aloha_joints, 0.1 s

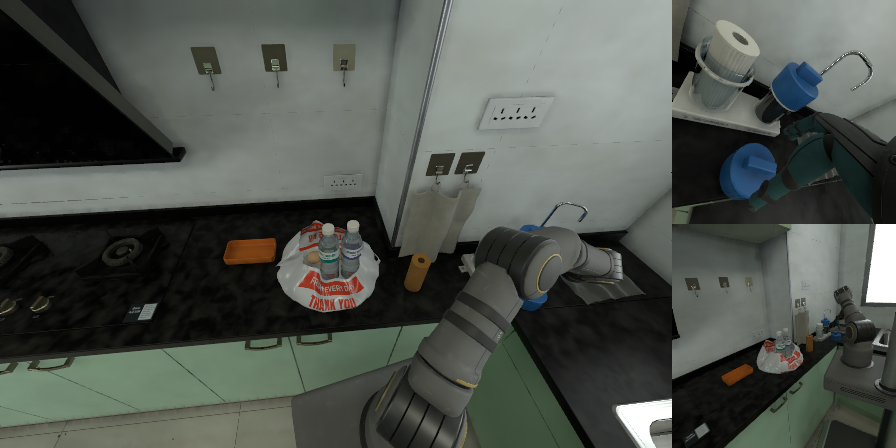R joints 53 49 -34 79 69 40 -71, 260 -539 110, 0 0 -100, 67 -74 0, 81, tips 13 -11 103, 17 88 105, 3 89 106. Torso joints 552. Base. Head -16 44. Camera 18 135 728, 69 -20 -69, -28 -96 0
[0.931, 0.851, -0.586, 1.379, 1.211, 0.698, -1.244, 1.00, 0.013, -0.011, 0.103, 0.017, 0.088, 0.105, 0.003, 0.089, 0.106, 0.552, 0.000, 0.000, 0.000, -0.281, 0.768]

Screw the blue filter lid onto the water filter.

[0.968, 0.909, -0.529, 1.381, 1.276, 0.645, -1.327, 1.00, 0.012, -0.011, 0.103, 0.017, 0.090, 0.105, 0.003, 0.089, 0.106, 0.551, 0.000, 0.000, 0.000, -0.282, 0.768]
